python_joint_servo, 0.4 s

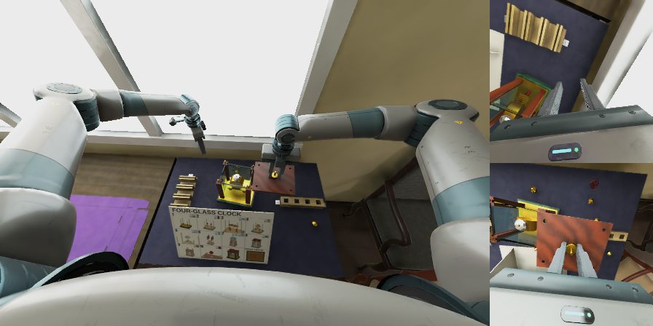R joints 82 30 -102 116 -104 79 -88, 498 -96 1040, -1 0 -100, -7 -100 0, 26. L joints 85 34 -113 77 91 -63 -17, 684 269 976, 0 0 -100, 87 48 0, 46. Torso joints 920. Base. Camera 130 5 1635, 58 4 -81, 7 -100 0
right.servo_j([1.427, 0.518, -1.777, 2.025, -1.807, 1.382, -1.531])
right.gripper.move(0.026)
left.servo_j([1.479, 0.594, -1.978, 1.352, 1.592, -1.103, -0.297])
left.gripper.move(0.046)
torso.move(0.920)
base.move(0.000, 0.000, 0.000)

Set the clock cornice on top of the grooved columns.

right.servo_j([1.459, 0.272, -1.735, 1.808, -1.731, 1.411, -1.466])
right.gripper.move(0.000)
left.servo_j([1.479, 0.595, -1.978, 1.354, 1.591, -1.102, -0.295])
